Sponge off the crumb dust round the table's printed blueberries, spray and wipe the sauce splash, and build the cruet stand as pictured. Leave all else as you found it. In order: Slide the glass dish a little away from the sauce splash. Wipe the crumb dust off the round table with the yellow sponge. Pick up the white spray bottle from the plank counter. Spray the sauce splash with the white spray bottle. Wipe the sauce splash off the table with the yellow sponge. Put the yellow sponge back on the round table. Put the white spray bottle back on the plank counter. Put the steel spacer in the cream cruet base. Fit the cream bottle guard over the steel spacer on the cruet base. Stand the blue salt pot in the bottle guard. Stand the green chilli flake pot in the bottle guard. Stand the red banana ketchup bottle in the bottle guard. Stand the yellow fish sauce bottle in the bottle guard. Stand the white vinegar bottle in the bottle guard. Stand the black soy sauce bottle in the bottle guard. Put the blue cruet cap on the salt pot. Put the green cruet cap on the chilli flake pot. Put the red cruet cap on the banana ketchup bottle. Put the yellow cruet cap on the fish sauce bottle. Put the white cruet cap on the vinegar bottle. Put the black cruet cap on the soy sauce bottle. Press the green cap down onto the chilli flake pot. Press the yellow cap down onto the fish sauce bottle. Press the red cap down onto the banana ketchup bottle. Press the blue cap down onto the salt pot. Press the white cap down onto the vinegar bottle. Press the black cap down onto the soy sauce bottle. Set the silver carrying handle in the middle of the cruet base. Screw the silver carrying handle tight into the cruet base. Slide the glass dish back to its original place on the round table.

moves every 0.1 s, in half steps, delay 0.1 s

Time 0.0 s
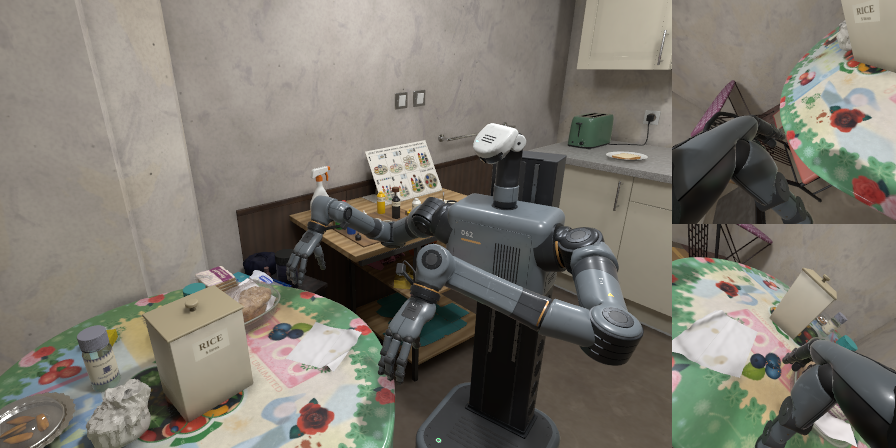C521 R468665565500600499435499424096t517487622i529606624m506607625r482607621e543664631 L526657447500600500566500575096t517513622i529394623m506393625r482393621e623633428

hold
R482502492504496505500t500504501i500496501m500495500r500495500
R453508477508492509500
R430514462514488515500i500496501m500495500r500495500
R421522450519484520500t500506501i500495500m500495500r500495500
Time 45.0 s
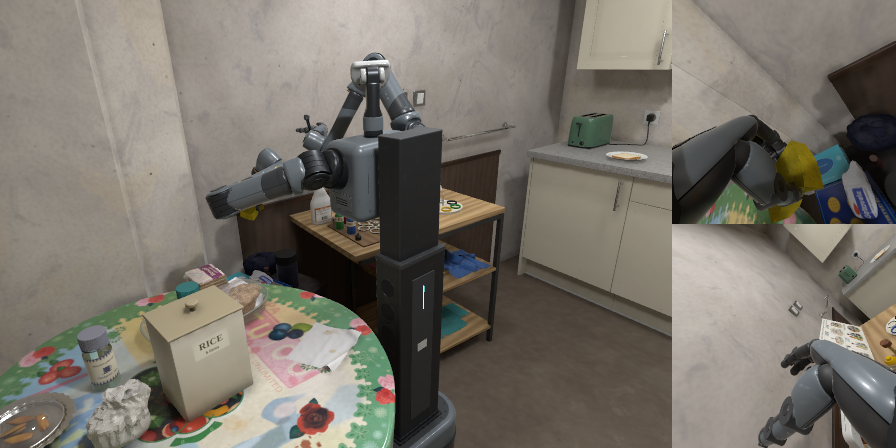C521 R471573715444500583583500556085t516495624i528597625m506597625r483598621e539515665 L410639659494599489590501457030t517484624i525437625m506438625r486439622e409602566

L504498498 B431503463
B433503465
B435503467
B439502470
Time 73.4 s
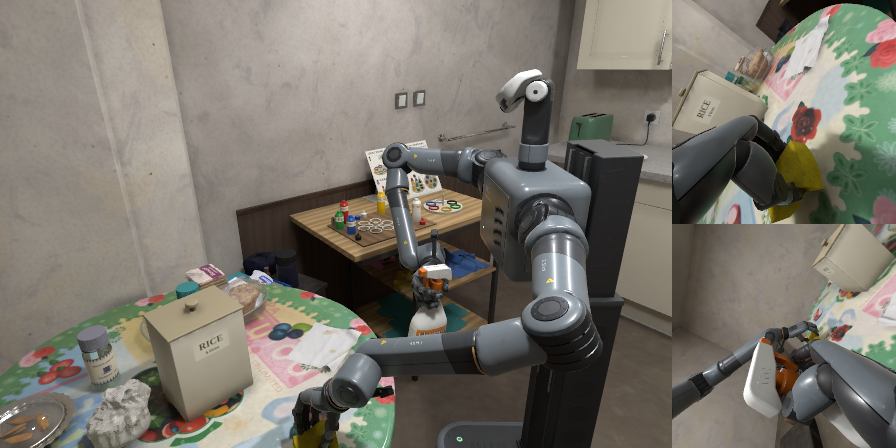C521 R556641490540494408410515460011t518538621i526576623m506554620r485571620e545585605 L479689426477596484554498416030t517484624i525437625m506438625r486439622e577601389

hold
R502498501
hold
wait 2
L500496500
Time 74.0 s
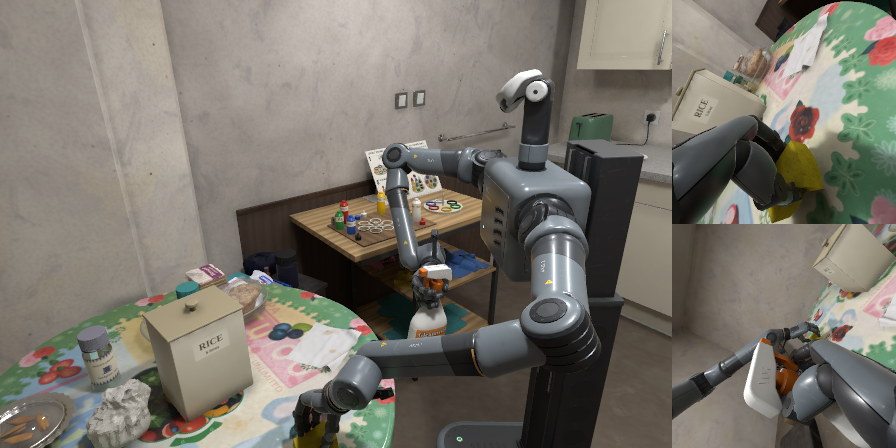C521 R556641490540494408410515460011t517538621i526576623m506554620r485571620e545585605 L479689426477596484554498416030t517484624i525437625m506438625r486439622e577601389

hold
Rt502521492i500482497
hold
hold
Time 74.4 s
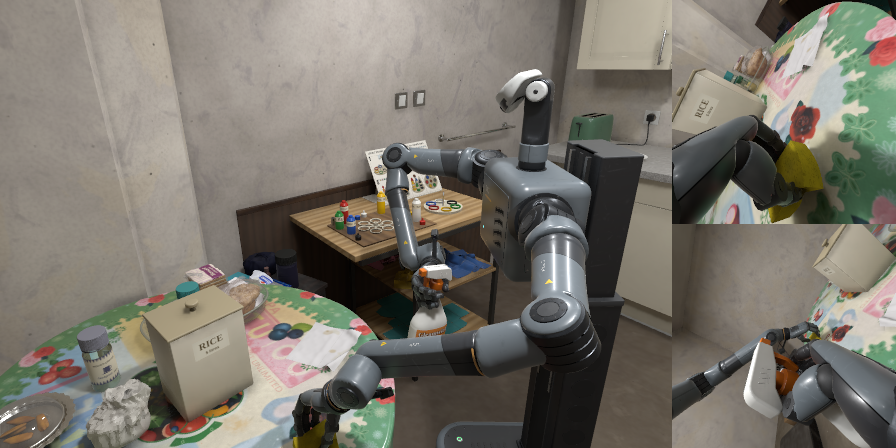C521 R556641490540494408410515460011t517537621i526576623m506554620r485571620e545585605 L479689426477596484554498416030t517484624i525437625m506438625r486439622e577601389

Ri500483497 L500522500
Rt503522492i499481496m500498500r500494499 L500544500
L495548509
L487536518
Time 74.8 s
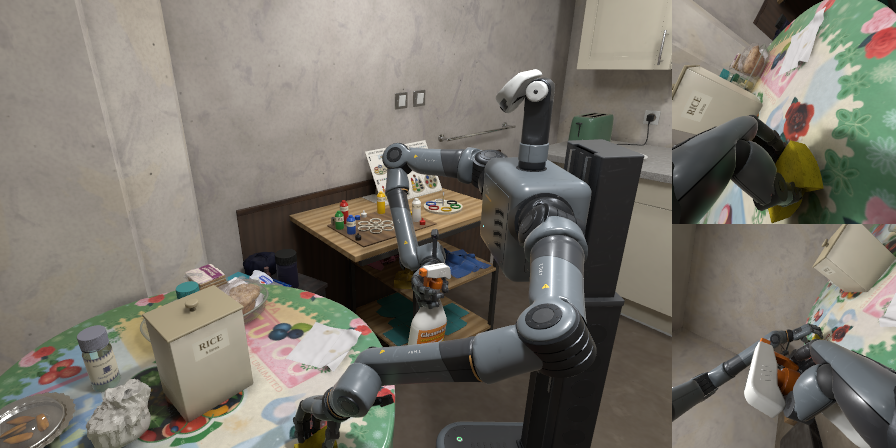C521 R556641490540494408410515460008t515539621i526574623m506552620r485569620e545585605 L478697427477596484554498416030t517484624i525437625m506438625r486439622e575606390

L476518537
L467506553
L462504561
L464504558
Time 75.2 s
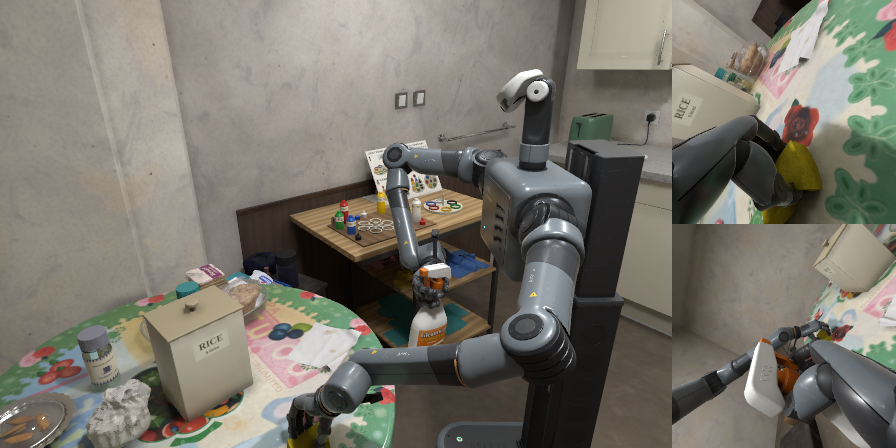C521 R556641490540494408410515460008t515539621i526574623m506552620r485569620e545585605 L471698437477596483554498416031t517485624i525438625m506438625r486439622e569612395

Rt505522491i500482496
L503502499
L522502469
L535502447
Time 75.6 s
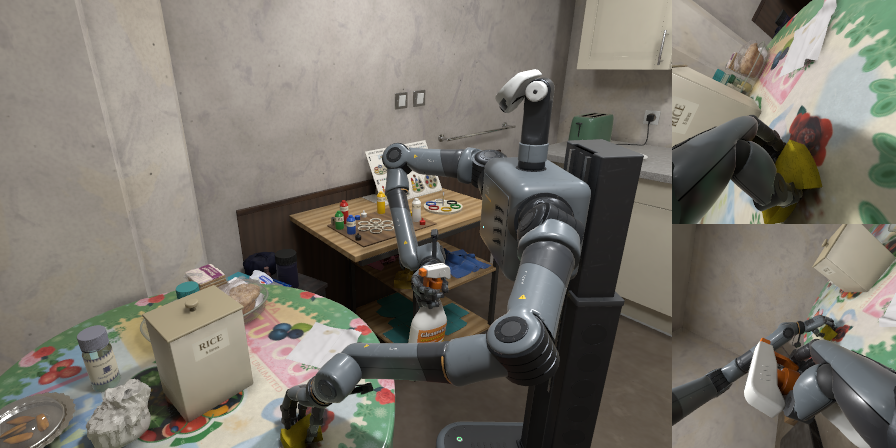C521 R556641491540494408410515460007t516539621i526574623m506552620r485569620e545585605 L471698438477596483554498416030t517484624i525437625m506437625r486439622e569613396

L541502436
L537502443
L512502484
L484502528
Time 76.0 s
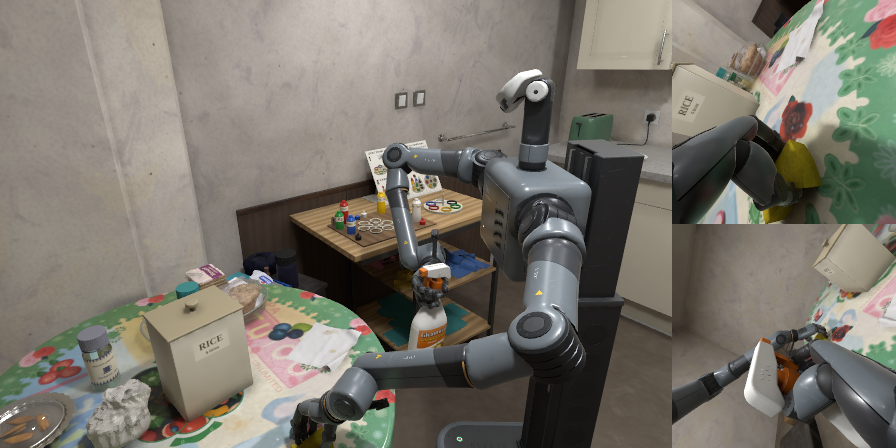C521 R556641490540494408410515460007t516539621i526574623m506552620r485569620e545585605 L476698429477596484554499416030t517484624i525438625m506438625r486439622e574609392

L467502553
L463502560
L471502550
L483502534
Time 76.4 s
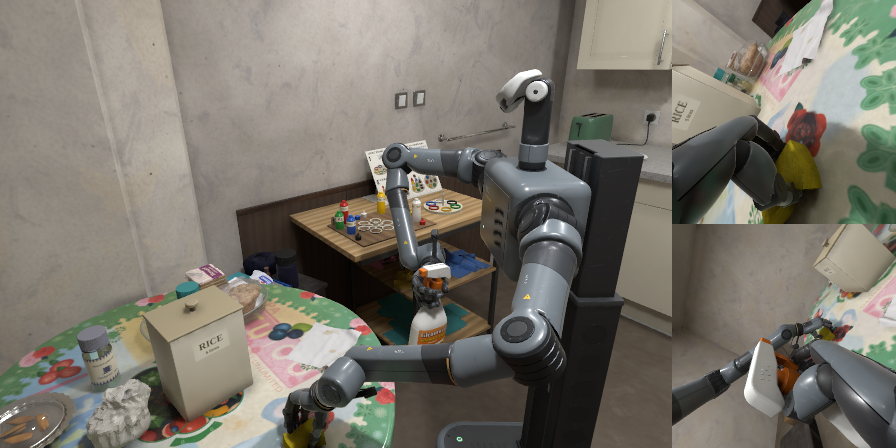C521 R556641490540494408410515460007t516539621i526574623m506552620r485569620e545585605 L469698440477596483554498416030t517484624i525438625m506438625r486439622e568614396

L506502494
L527502458e522472478
L540502438e530464471
Ri500482497r500495499 L539502440
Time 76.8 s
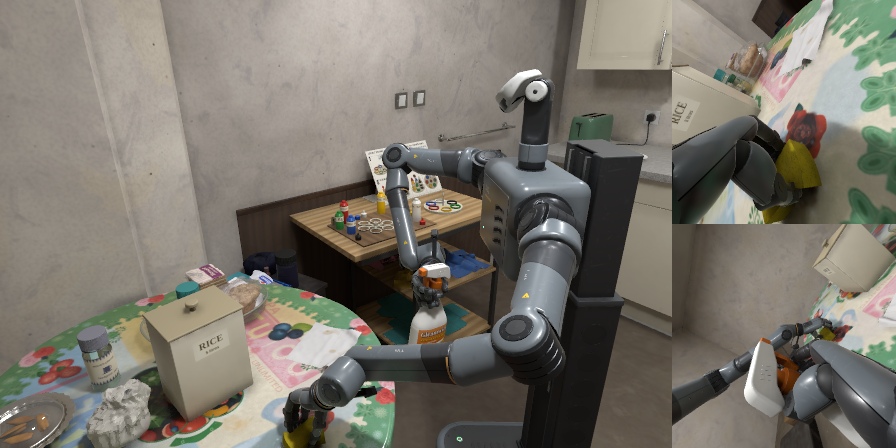C521 R556641491540494408410515460007t516539621i526574623m506552620r485569620e545585605 L473698434477596483553498416030t517484624i525437625m506437625r486439622e570610394

Ri500482497r500495499 L524502463
Ri500482497r500495499 L504502493
Ri500482496r500495499 L485502526
Ri500481496r500495499 L472502548
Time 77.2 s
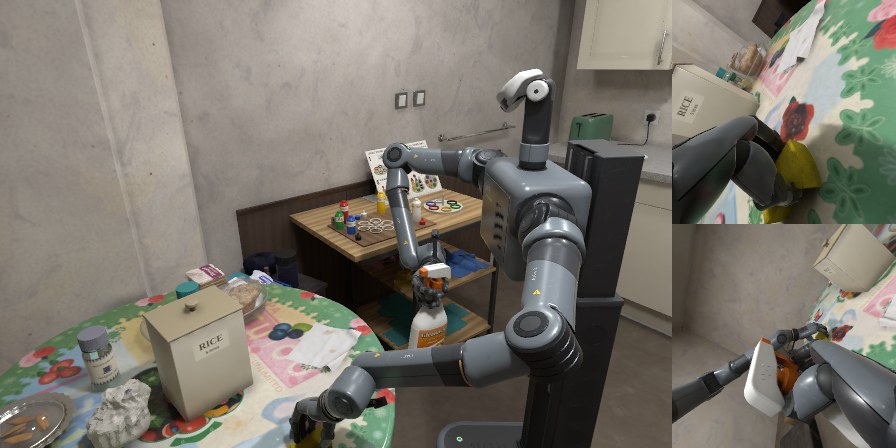C521 R556641490540494408410515460007t516539621i526574623m506552620r485569620e544585604 L474698433477596483554498416030t517484624i525438625m506438625r486439622e572610393

Ri500481496r500495499 L462502561
Ri500482496r500495499 L466502554
Ri500482496r500495499 L489500519
Ri500482496r500495499 L516502477
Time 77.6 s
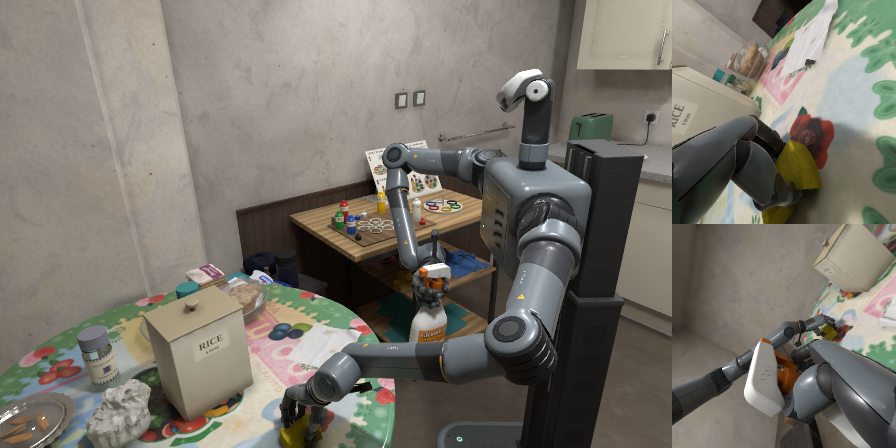C521 R556641491540493408410515460007t516539621i526574623m506552620r485568619e545585604 L469698440477596483554498416030t517484624i525437625m506438625r486439622e566614397

Rt505522491i500482496r500495499 L533502450
Ri500482497r500495499 L539502440
Ri500482497r499495499 L536502445
Ri500482497r499495499 L526502459
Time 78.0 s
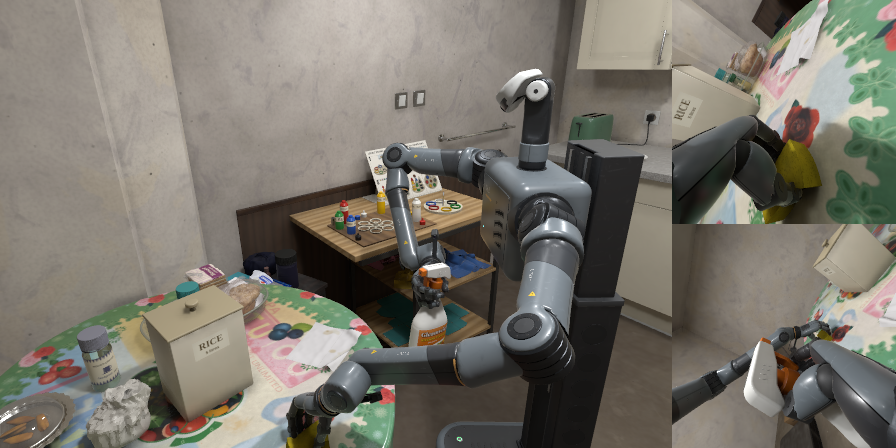C521 R556641490540494408410515460008t517539621i526574623m506552620r485568619e545585605 L475698431477596484554499416030t517484624i525437625m506437625r486439622e572609392

Rt504521491i500482496r499495499 L501502498
Ri500481496r499495499 L479502536
Ri500481496r499495499 L464502558
Rt504521492i500482496r499495499 L462500561
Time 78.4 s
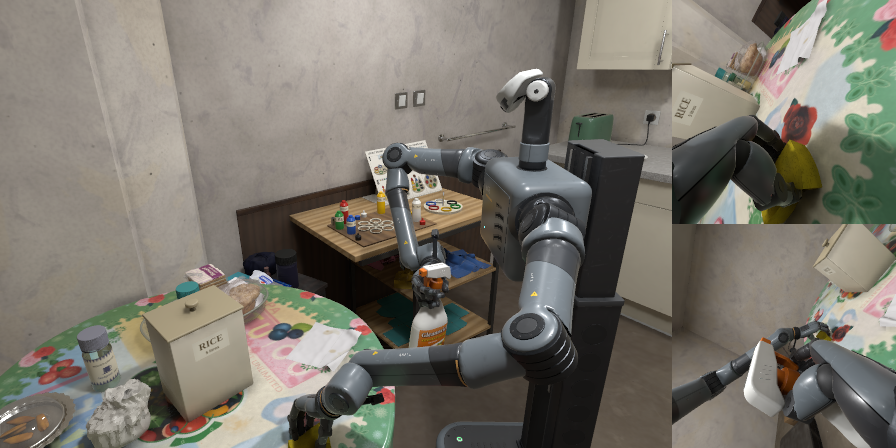C521 R556641490540494408410515460007t517539621i526574623m506552620r485568619e544585604 L471698437477596483554498416030t517484624i525438625m506438625r486439622e570612394

Ri500482496r499495499 L467486553
Ri500482496r499495499 L472466541
Ri500482497r499495499 L468444528
Ri500482497r499495499 L464432518
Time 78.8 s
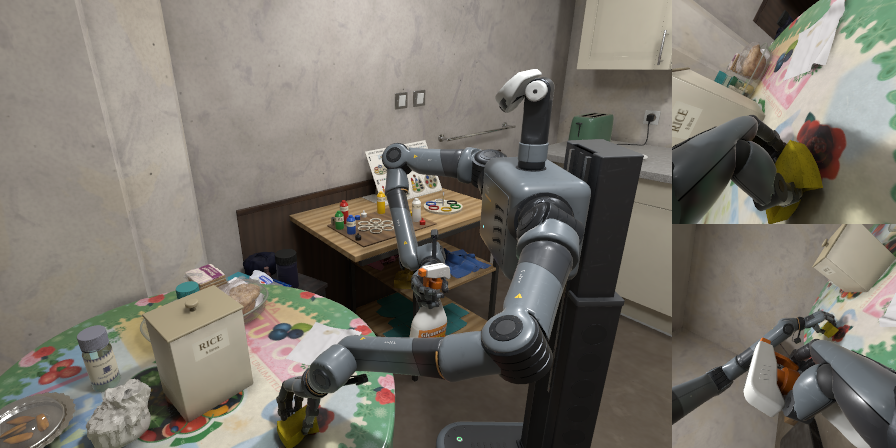C521 R556641490540494408410515460008t517539621i526573623m506552620r486568619e545585604 L465692444477596483554498416030t517484624i525437625m506437625r486439622e564613398

Ri500482497r499495499 L462440510
Ri500482496r499495499 L464458507
Ri500482496r499495499 L479478504
Ri500482496r499495499
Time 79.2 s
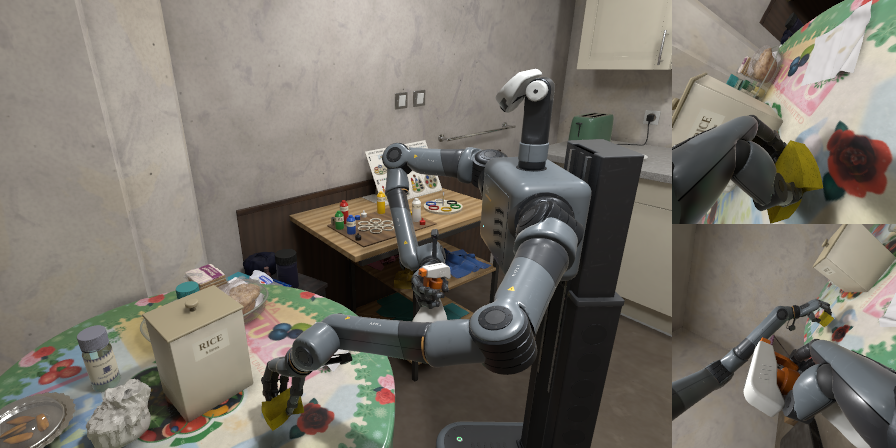C521 R556641490540494408410515460008t517539621i526574623m506552620r486568619e545585604 L458683446477596483554498416030t517484624i525437625m506437625r486439622e560611400

Ri500482497r499495499
Ri500482497r499495499
Ri500482497r499495499
Ri500482496r499495499
R500486500i500482496r499495499 L504488489
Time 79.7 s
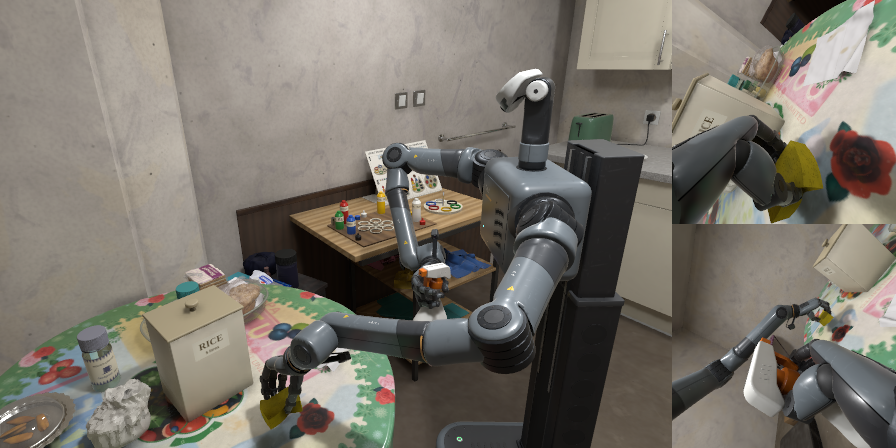C521 R556641490540494408410515460008t517539621i526574623m506552620r486568619e545585604 L458682446477596483554498416030t517484624i525437625m506437625r486439622e560611400

R500466500i500482496r499495499 L514468469502498501500
R502448501i500482497r499495499 L523448449503494502500e532458465
R503442499i500482497r499495499 L530434436503492502500e542444460
R503446499i500482497r499495499 L531428430506492501500e547442463
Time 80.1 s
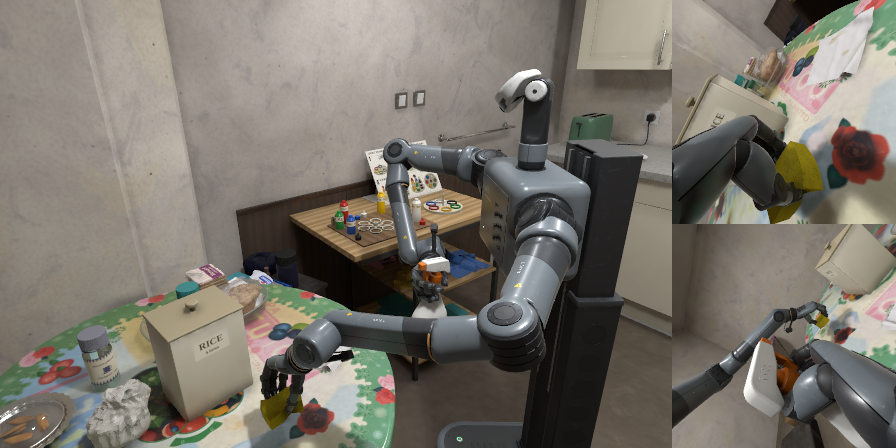C521 R556633490540494408410515460008t517539621i526574623m506552620r486568619e547578607 L461675438477596484556500417030t517484624i525437625m506437625r486439622e566603394

R500456500i500482496r499496499 L531428430506492501500e549442468
R500470500i500482496r499496499 L531428430504492500500e548436472
Ri500481496r499496499 L531428430504492500500
Ri500482496r499496499 L531428430504492500500
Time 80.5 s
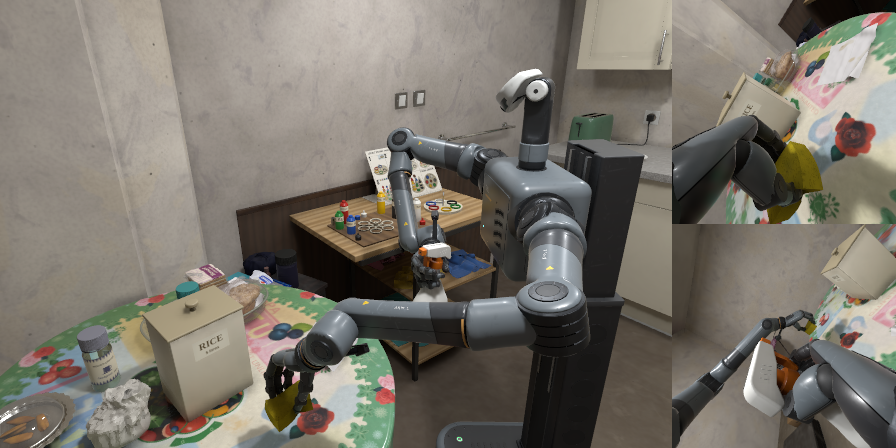C521 R556626490540494409410515460008t517539621i526574623m506552620r486567619e549573609 L468659423476596486561504421030t517484624i525437625m506437625r486439622e577589388

R500496500i500482497r499496499 L529426429503492502500
Ri500482497r499496499 L529428429503492502500
Ri500482497r499496499 L530428427504492500500
Ri500482496r499496499 L531428430504492500500
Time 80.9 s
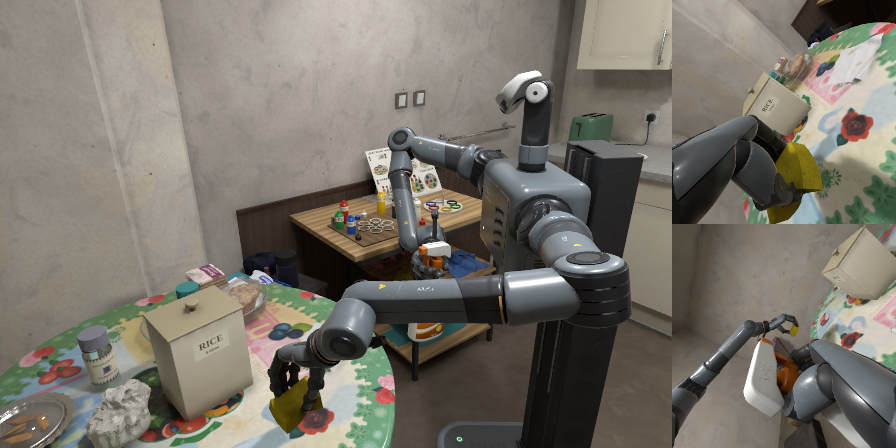C521 R556626490540494409410515460008t517539621i526574624m506552620r486567619e549573609 L475642406476596488566507425030t517484624i525437625m506437625r486439622e587576386

Ri500481496r499496499 L531426430504492500500
Ri500481496r499496499 L531428430504492500500
Ri500482496r499496499 L529428429506492501500
Ri500482496r499496499 L530430432506492501500
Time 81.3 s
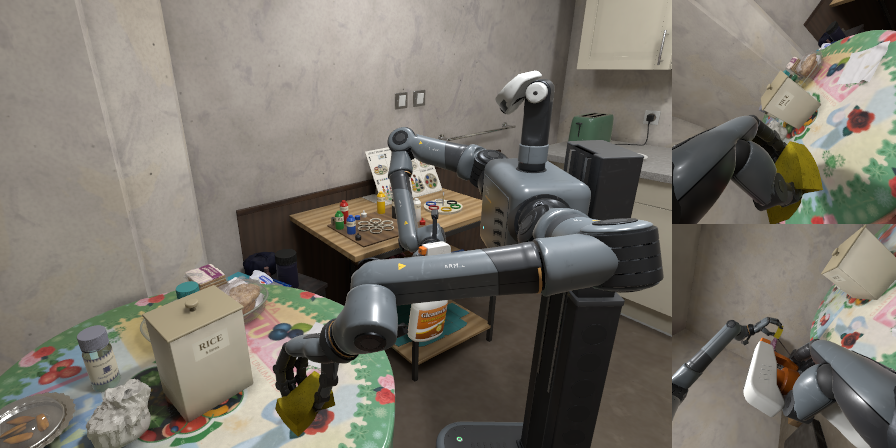C521 R556626490540494409410515460008t517539621i526574623m506552620r486567619e549573609 L481627390475596490570511430030t517484624i525437625m506437625r486439622e594565388

Ri500482496r499496500 L529434434504492500500
Ri500482497r499496500 L525444445502492501500
Ri500482497r499496499 L520456458502494501500
Ri500482497r499495499 L512474475
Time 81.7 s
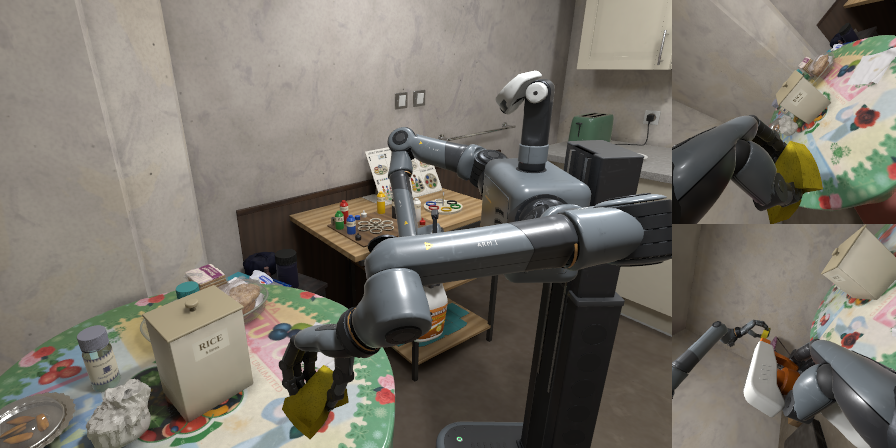C521 R556626490540494409410515460008t517539621i526574623m506552620r486568619e549573609 L486615379475596491574513434030t517484624i525437625m506437625r486439622e598560391

Ri500482496r499495499 L504490489
Ri500481496r499496499
Ri500481496r499496499
Ri500482496r499496499 L502498501
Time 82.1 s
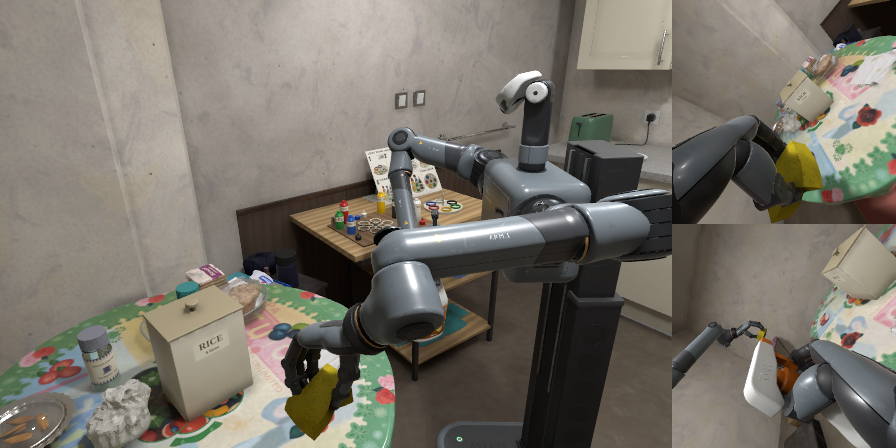C521 R556626490540494408410515460008t517539621i526574623m506552620r486567619e549573609 L487613377475596491574513434030t517484624i525437625m506437625r486439622e598560391

Ri500482496r499496499
Ri500482496r499496499
Ri500482497r499496499 L503500499
Ri500482497r499496499
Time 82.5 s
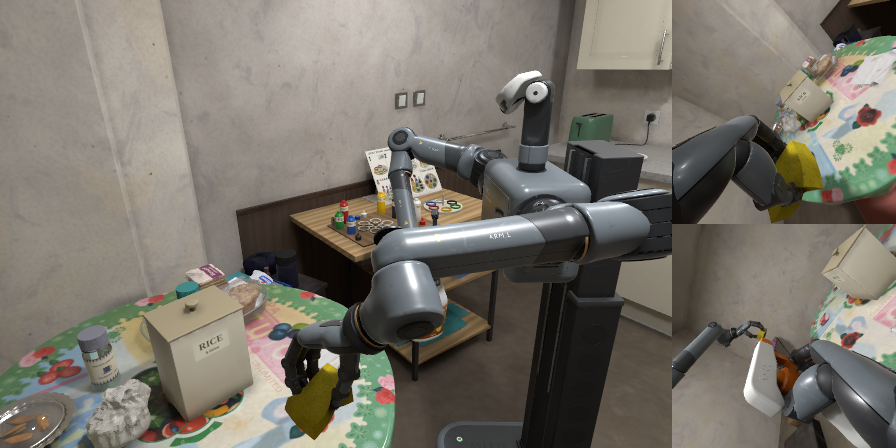C521 R556626490540494408410515460008t517539621i526574623m506552620r486567619e549573609 L487613377475596491574513434030t517484624i525437625m506437625r486439622e598559391

Ri500482497r499496500
Ri500482496r499497500 L502498501
Ri500481496r499496499
Ri500481496r499495499
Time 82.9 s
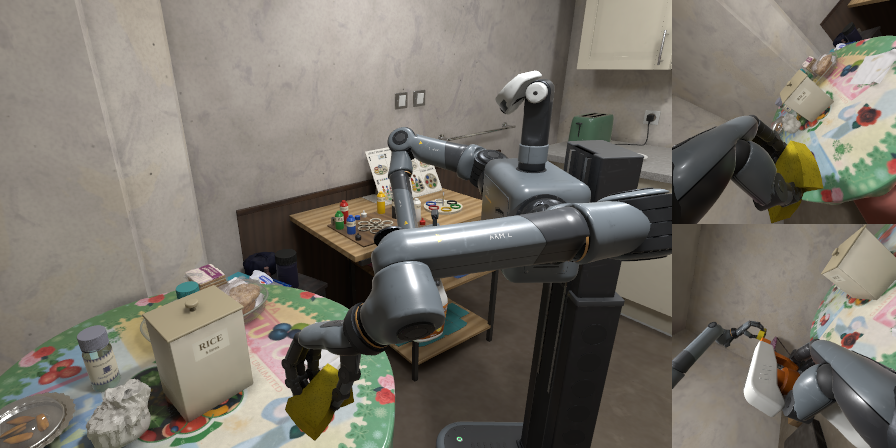C521 R556626490540494408410515460008t517539621i526574623m506552620r486567619e549573609 L487613377475596491574513434030t517484624i525437625m506437625r486439622e598559391

Ri500482496r499496499 B503500495
Ri500482496r499496499 B508500487
R499498502i500482496r499496499 L499500502 B515500476
Ri500482497r499496499 B521499467
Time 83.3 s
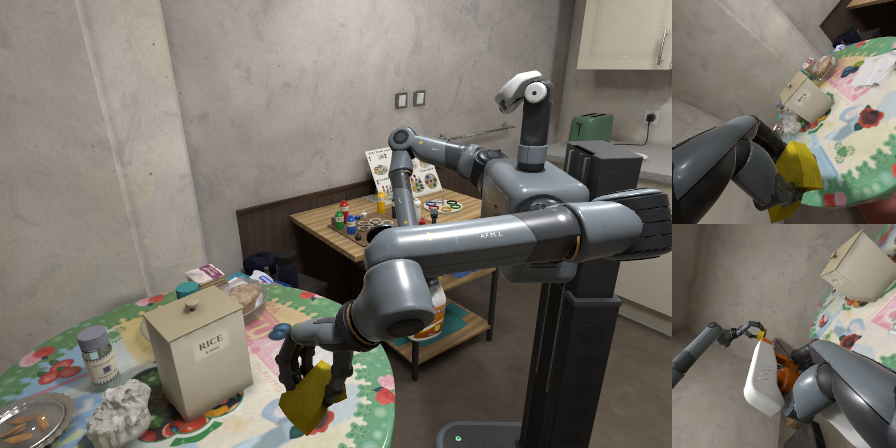C521 R551625493536494407408515464008t517539621i526574623m506552620r486567619e549573612 L477613383474596493571514431030t517484624i525437625m506437625r486439622e591559392

Ri500482497r499496499 L493502505 B526499458
Ri500482497r498496499 L494500506 B531499451
Ri500482496r498497499 B537498444
R501496503i500481496r498497500 L501498503 B541498437
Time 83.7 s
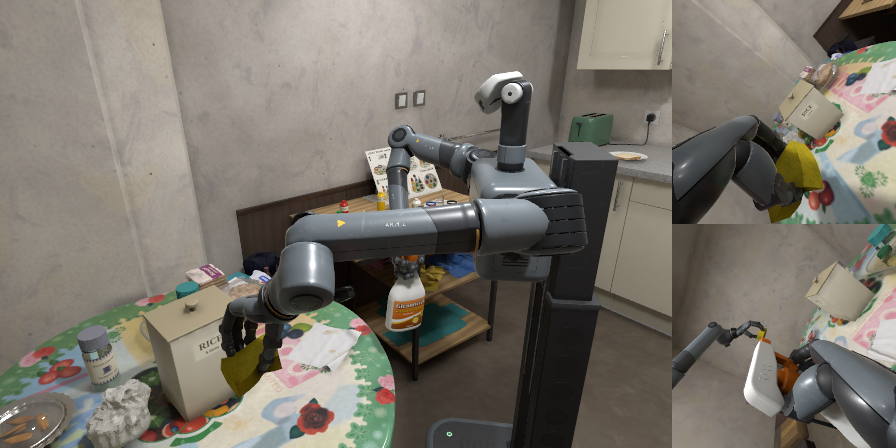C521 R535626507521494402404515479008t517539621i526574623m506552620r486567619e552573623 L445613410474596497560514421030t517484624i525437625m506437625r486439622e561559400

Ri500481496r498497500 B544497431
Ri500482496r498496500 L497500505 B547497428
R501498503i500482496r498496499 B550496422
R501498503501502503500i500482496r498495499 B552496420
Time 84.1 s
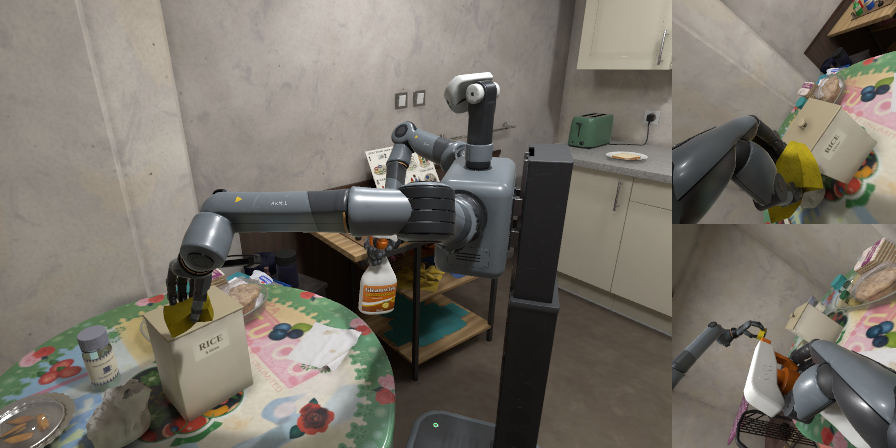C521 R516626531498494400401515501007t517539621i526574623m506552620r486568619e558573640 L406613457474596503540514410030t517484624i525437625m506437625r486439622e519560419

Ri500482497r498495499 L502498504 B553496419
Ri500482497r498496499 B553496420
Ri500482497r498496499 B553496419
Ri500482496r498496499 B552496420
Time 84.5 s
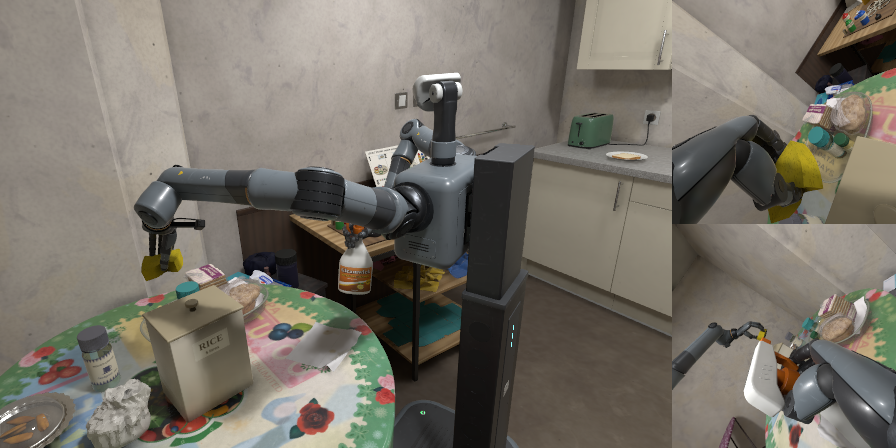C521 R502626561473494404404515526008t517539621i526574623m506552620r486568619e570574657 L377613516475596509517513402030t517484624i525437625m506437625r486439622e477560452

Ri500481496r498496499 B550496424
Ri500481496r498496499 B548496427
Ri500482496r498496499 B545496432
Ri500482496r498496500 B541497439
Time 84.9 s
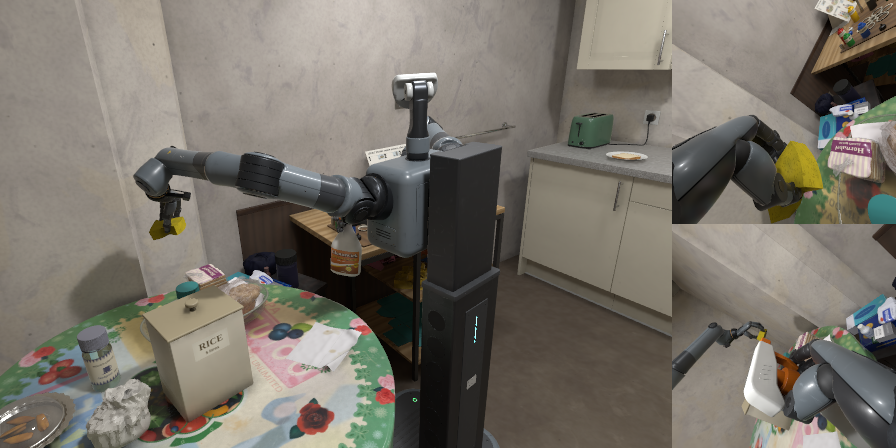C521 R496626591453493412412515546008t517539621i526574623m506552620r486567619e583574669 L364613575478597514495513401030t517484624i525437625m506437625r486439622e447560491

Ri500482496r498496500 B536497446
Ri500482497r498496500 L504496493 B532498452
Ri500482497r498496499 B527498459
Ri500482497r498496499 B522498469
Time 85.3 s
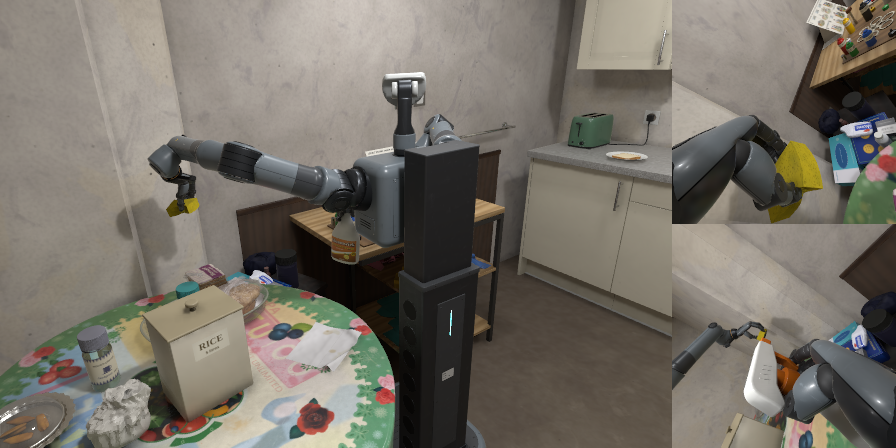C521 R496626608442494419419515557008t517539621i526574623m506552620r486568619e594574675 L363613608480596517483513402030t517484624i525437625m506437625r486439622e432559520

Ri500482496r498496499 L500498496 B516499477
Ri500481496r498496499 B510499486
R500496493501498498500t504521492i500481496r498496499 L501498491 B504499495
Ri500482496r498496499 B506499505
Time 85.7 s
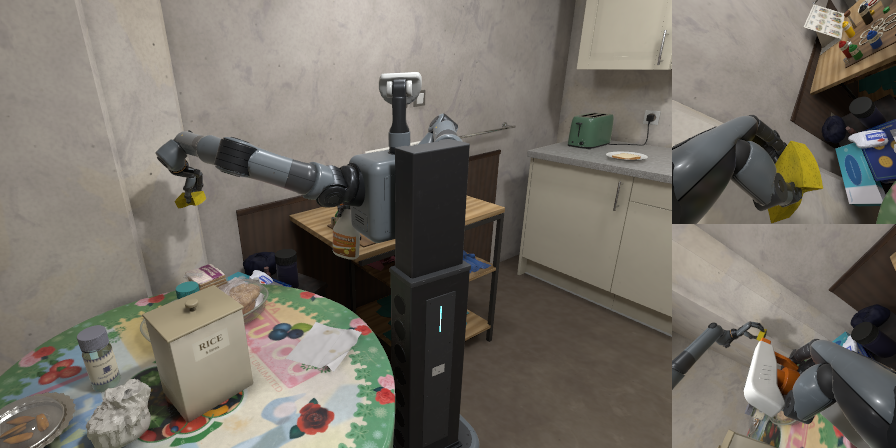C521 R496626615439493421421515560008t517539621i526574623m506552620r486568619e597574678 L363613621480597517478513403030t517484624i525437625m506437625r486439622e429559530

Ri500482496r498496499 B516499518
Ri500482497r498496500 L499500502 B528500535
Ri500482497r498497500 L495504509 B539501553
R493500508i500482497r498497500 L493506505 B549502568
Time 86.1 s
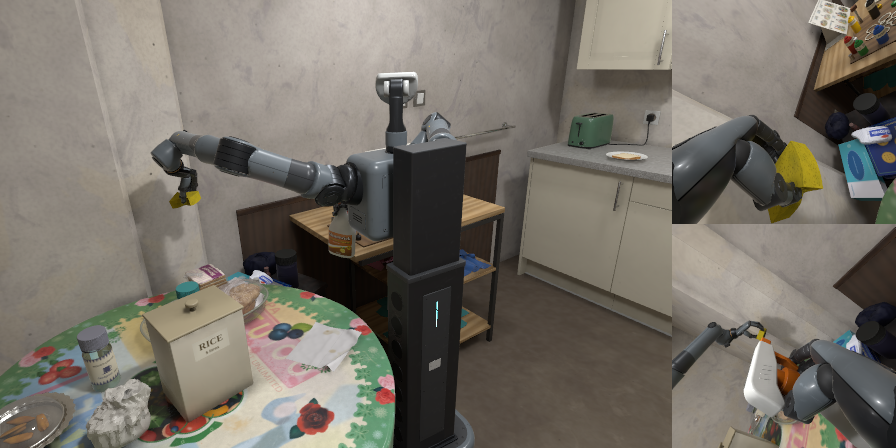C521 R485626621447493416416515552008t517539621i526574623m506552620r486568619e583574690 L353613614478596516488513402030t517484624i525437625m506437625r486439622e427559530

Ri500482496r498496499 L493504496501498498500 B556503576
Ri500481496r498496499 B560505582
Ri500482496r498496499 L500500496 B561505584
Ri500482497r498496499 B560506580
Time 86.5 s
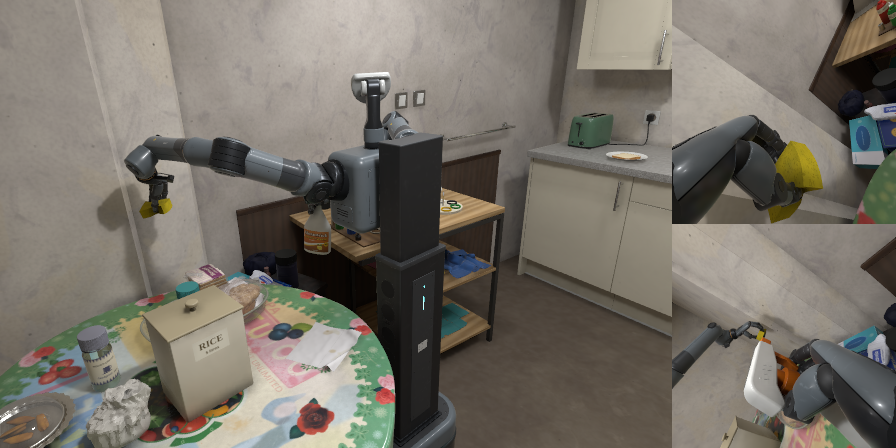C521 R464626628464493407407515534008t517539621i526574623m506552620r486568619e542574717 L335613594476596511508514401030t517484624i525437625m506437625r486439622e424559527

Ri500482497r498496499 B558505575
Ri500482497r498496499 B554505569
Ri500481496r498497500 B546504557
Ri500481496r498497500 L503498499 B536503544
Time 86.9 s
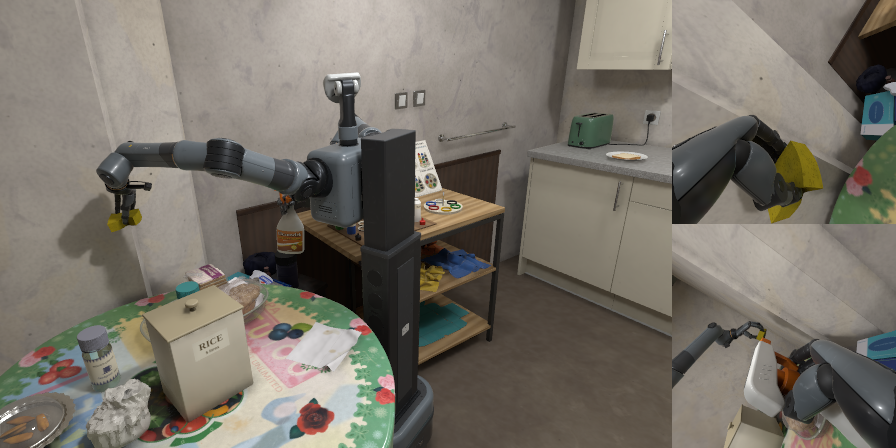C521 R438626630486493401402516513008t517539621i526574623m506552620r486568619e500574733 L320614569475597506529514405030t517484624i525437625m506437625r486439622e423559523

Ri500481496r498496500 B525503528
Ri500482496r498496499 L507494500 B513502513
R509496501i500482496r498495499 L508494502499502502500
Ri500482496r498495499 L508494502
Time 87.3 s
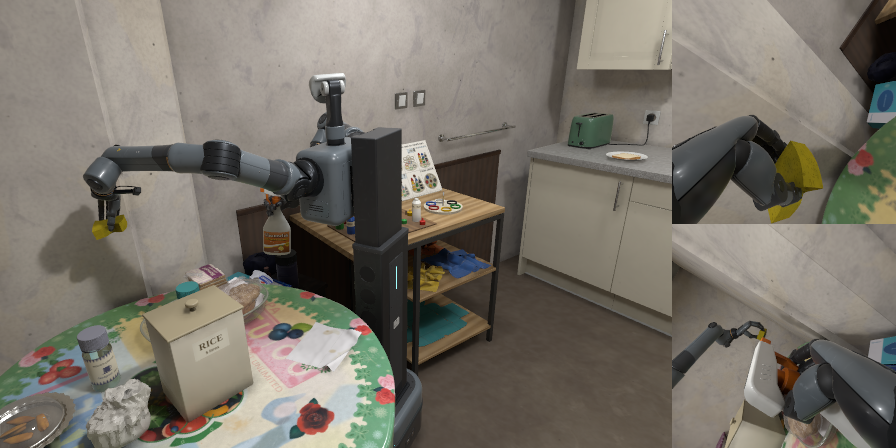C521 R434626629490493401402515509008t516539621i526574623m506552620r486568619e487574736 L318614565474597505533514406030t517484624i525437625m506437625r486439622e422559522

R504496500i500482497r498496499
Ri500482497r498496499
Ri500482497r498496499
Ri500482496r498496499
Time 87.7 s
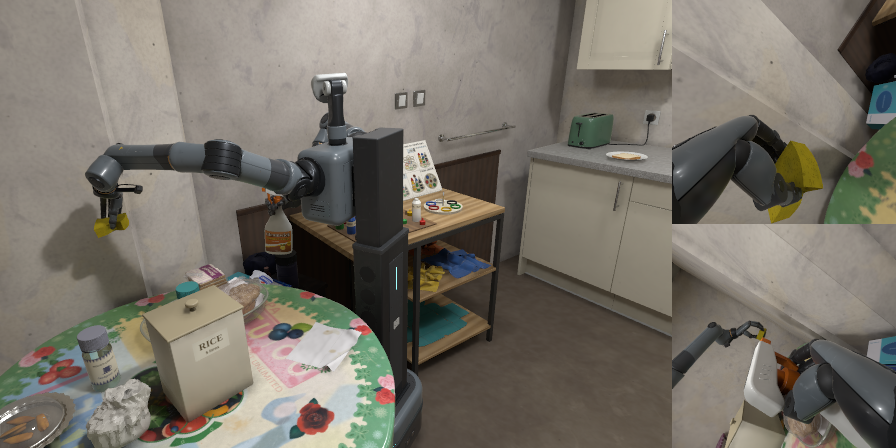C521 R434626630489494401402515510008t517539621i526574623m506552620r486568619e488574736 L318613565474596505532513406030t517484624i525437625m506437625r486439622e422559522

Ri500482496r498497500
Ri500482496r498497500
Ri500482497r498497500
Ri500482497r498496499 B500500500
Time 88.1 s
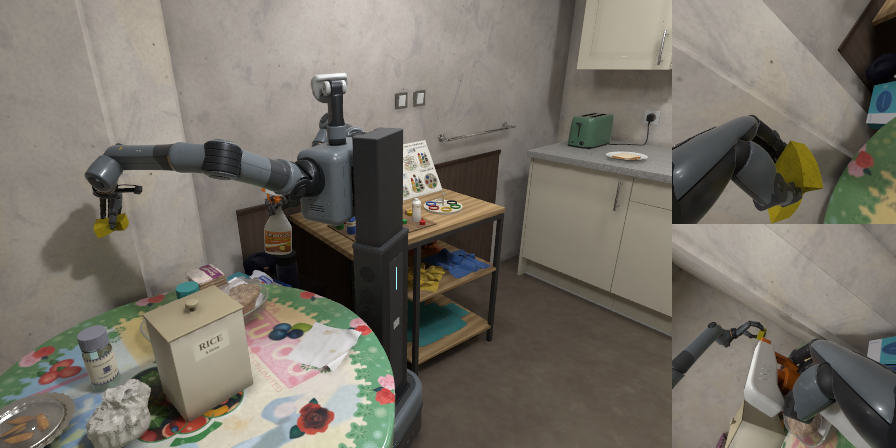C521 R434626630489493401402515510008t517539621i526574623m506552620r485568620e488574736 L318613565474596505532514406030t517484624i525437625m506437625r486439622e422559522

R500504500i500482497r498495499 L500506500
R500516500i500482496r498496499e500518500 L500518500e500518500
R503530499i500481496r498496499e500532500 L503534499e500534500
R503536499i500481496r498496499e503538499 L503538499e500542500
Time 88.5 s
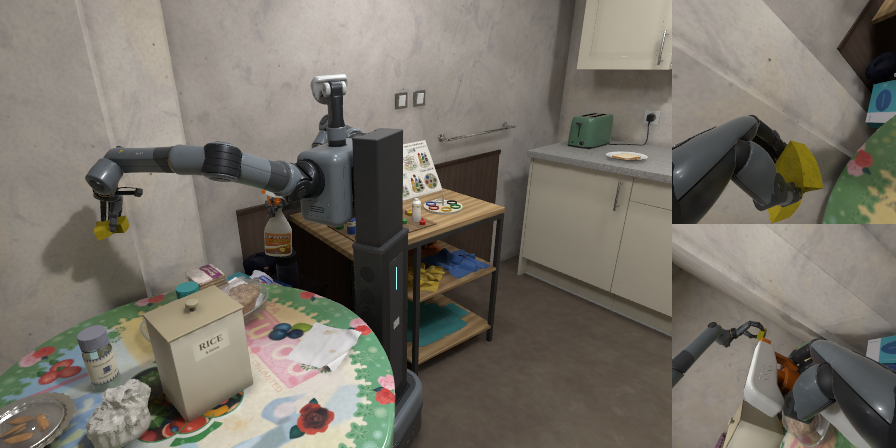C521 R435631629489493401402515510008t517539621i526574623m506552620r486568619e487578736 L318618565474596505532513406030t517484624i525437625m506437625r486439622e422563522

R500530500i500482496r498496499e504532500 L500530500e502538501
R500516500i500482496r498497500 L500518500e500524500
Ri500482497r498497500
Ri500482497r498496499
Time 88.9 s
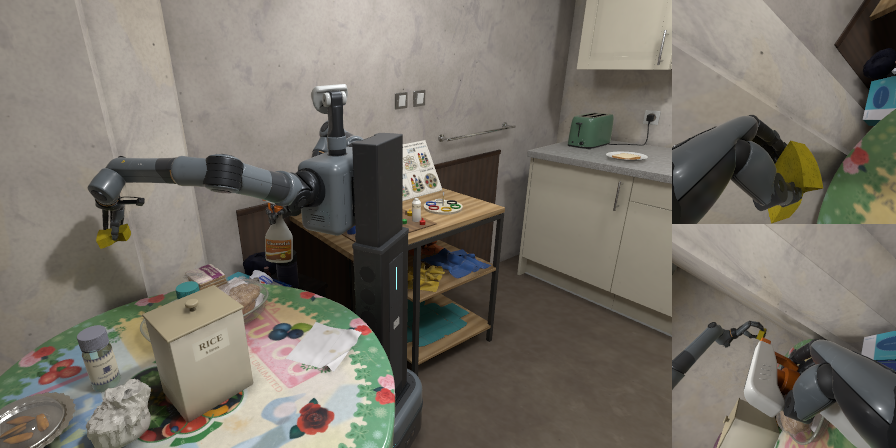C521 R434634630489493401402515510008t516539621i526574623m506552620r485568620e488582736 L318622565474596505532514406030t517484624i525437625m506437625r486439622e422568522

Ri500482497r498496499
Ri500482496r498496499
Ri500481496r498496500
Ri500482496r498496500 L488518505498500499500
Ri500482496r498496499 L471546511
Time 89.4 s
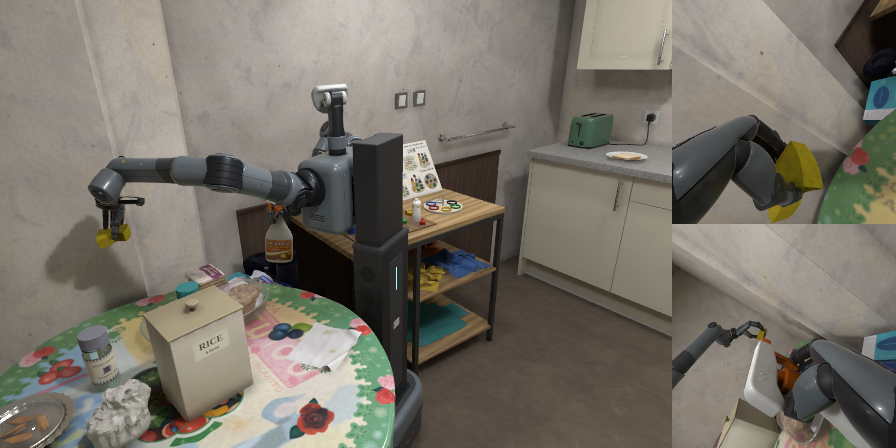C521 R434634630489493401402515510008t516539621i526574623m506552620r485568620e488582736 L318622565474596505532513406030t517484624i525437625m506437625r486439622e420569522

Ri500482497r498495499 L456572512497500498500
Ri500482497r498495499 L447588508495500497500
Ri500482497r498496499 L454594492494500499500
Ri500482496r498496499 L469594470493502500500
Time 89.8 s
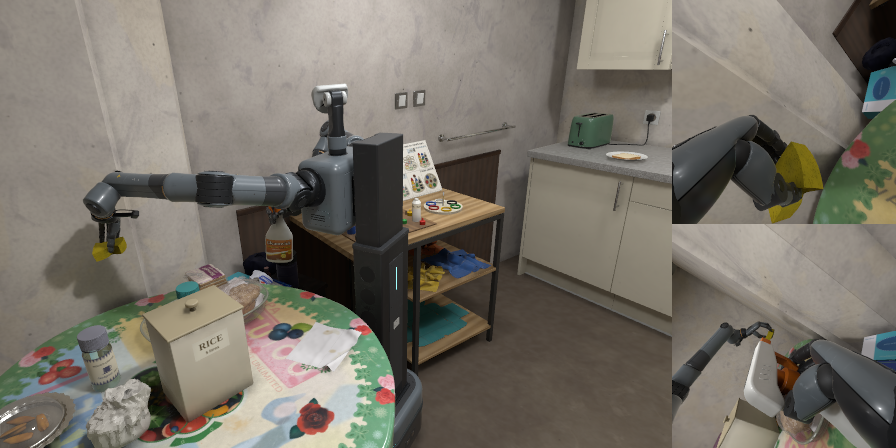C521 R434634629489494401402515510008t517539621i526574624m506552620r486568619e488582736 L308638567476597502532510406030t517484624i525437625m506437625r486439622e410584524

Ri500482496r498496499 L485590445492502502500
Ri500482496r498497500 L495584433492504502500
Ri500482497r498497500 L499582426492504502500
Ri500482497r498496499 L499582426494504503500
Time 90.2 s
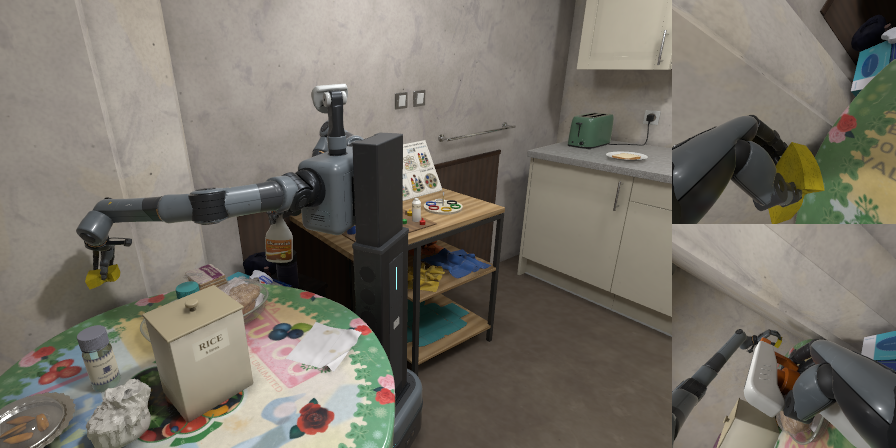C521 R435634630489494401402515510008t517539621i526574623m506552620r486568619e488582736 L305658555476597497529505405030t517484624i525437625m506437625r486439622e407593525

Ri500482497r498496499 L500580424494502503500
Ri500482496r498496499 L501580427492502502500
Ri500481496r498497499 L500582433492504502500
Ri500482496r498496499 L499584442492504502500
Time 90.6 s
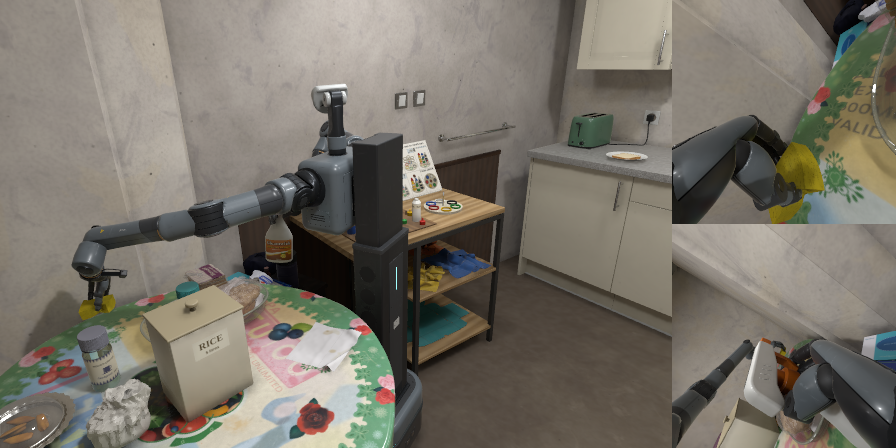C521 R434634629489494401402515510008t517539621i526574623m506552620r486568619e488582736 L305676539474596493527500404030t517484624i525437625m506437625r486439622e404604527

Ri500482496r498497500 L499578462
Ri500482496r498497500 L500570484
Ri500482497r498496500 L502556497
Ri500483497r498496499 L500546500
